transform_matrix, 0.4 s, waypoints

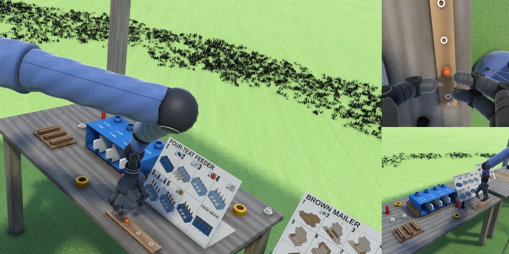R 416 -579 79, 0 1 -100, -83 56 0, 25, tips 0 -24 158, 15 23 161, -15 23 160. Base. Camera -798 -1081 1093, 88 22 -43, 31 -94 14
matrix: -0.562 -0.827 0.003 0.416 -0.827 0.562 0.007 -0.579 -0.007 0.002 -1.000 0.079; gripper: 0.025; thumb: 0.000 -0.024 0.158; index: 0.015 0.023 0.161; middle: -0.015 0.023 0.160
base: 0.000 0.000 0.000

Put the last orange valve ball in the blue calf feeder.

matrix: -0.562 -0.827 0.002 0.416 -0.827 0.562 0.007 -0.579 -0.007 0.002 -1.000 0.012; thumb: 0.000 -0.024 0.159; index: 0.015 0.023 0.160
